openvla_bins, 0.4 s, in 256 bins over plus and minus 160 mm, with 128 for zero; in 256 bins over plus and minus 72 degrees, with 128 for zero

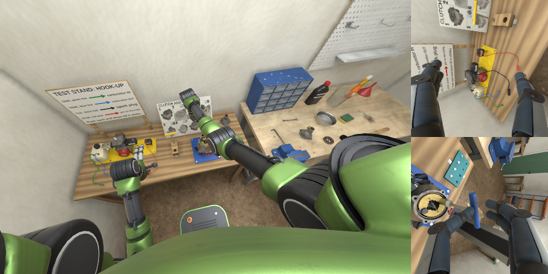R 22 -61 874, 69 66 28, 51 -17 -85, 20, tips 0 -18 145, 12 19 146, -12 18 147. L -327 120 733, -21 -29 94, 18 93 32, 126, tips 0 75 145, 12 -74 147, -12 -74 147. Base. Head -12 58. Camera 1833, 0 -53 -85

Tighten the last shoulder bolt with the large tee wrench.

120 131 119 128 88 64 42 128 127 128 128 128 128 128 128 128 128 128 128 128 128 128 255 128 128 128 128 128 128 128 128 128 128 128 128 128 128
